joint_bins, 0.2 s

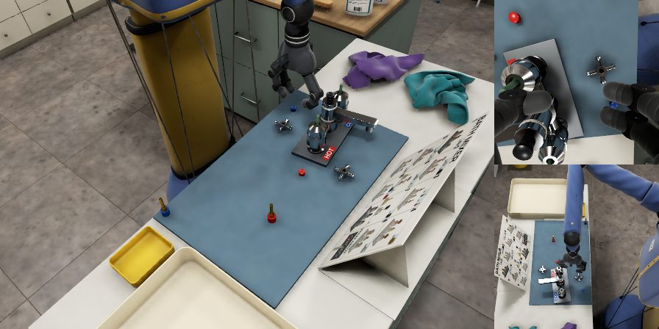R joints 102 22 -118 125 -65 -4 11, 559 -30 153, 0 1 -100, -100 2 0, 52, tips 0 -38 162, 15 37 164, -15 37 163. Torso joints 857. Camera 1189 -670 885, -54 39 -74, 64 76 -7

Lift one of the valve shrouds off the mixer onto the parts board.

135 128 127 116 129 139 87 87 128 128 128 128 128 128 128 128 128 128
